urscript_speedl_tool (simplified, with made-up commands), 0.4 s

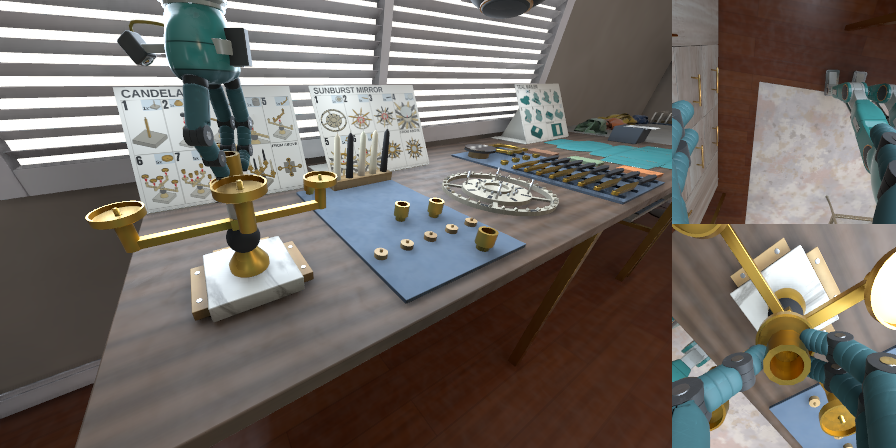R -135 88 304, -1 100 -1, 2 1 100, 21, tips 0 -19 145, 12 19 146, -12 19 146. L -452 -119 -257, 0 100 0, 83 0 56, 126, tips 0 75 145, 12 -74 147, -12 -74 147. Base. Head -34 30. Camera 278, 0 50 87, 100 0 0

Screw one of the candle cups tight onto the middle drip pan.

right: speedl(in_tool([0.004, -0.001, 0.000, -0.01, 0.01, 2.07]), a=5)
right: rq_move(242)
right: set_thumb([0.000, 0.000, 0.000])
right: set_index([0.000, 0.000, 0.000])
right: set_middle([0.000, 0.000, 0.000])
left: speedl(in_tool([0.000, 0.000, 0.000, 0.00, 0.00, 0.00]), a=5)
left: rq_move(0)
left: set_thumb([0.000, 0.000, 0.000])
left: set_index([0.000, 0.000, 0.000])
left: set_middle([0.000, 0.000, 0.000])
set_base([0.000, 0.000, 0.000])
set_head([0.00, 0.00])
